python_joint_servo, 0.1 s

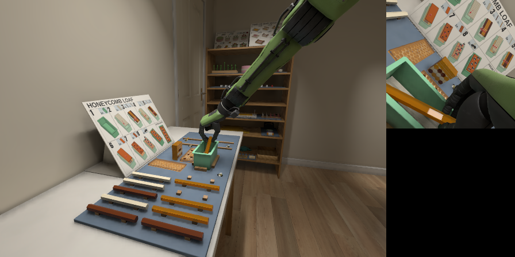R joints -45 63 39 11 83, 71 -785 94, -16 -23 -96, 77 -63 2, 10, tips 15 34 124, 23 59 125, 6 58 125, -10 43 56. Torso joints 878. Base. Camera 422 -135 330, -38 -89 -25, -92 39 -1
arm.servo_j([-0.790, 1.096, 0.683, 0.195, 1.443])
arm.gripper.move(0.010)
arm.move_thumb(0.015, 0.034, 0.124)
arm.move_index(0.023, 0.059, 0.125)
arm.move_middle(0.006, 0.058, 0.125)
arm.move_ring(-0.010, 0.043, 0.056)
torso.move(0.878)
base.move(0.000, 0.000, 0.000)

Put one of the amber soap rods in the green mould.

arm.servo_j([-0.824, 1.111, 0.737, 0.140, 1.468])
arm.gripper.move(0.000)
arm.move_thumb(0.016, 0.046, 0.120)
arm.move_index(0.023, 0.054, 0.123)
arm.move_middle(0.005, 0.052, 0.123)
base.move(0.000, 0.000, 0.001)
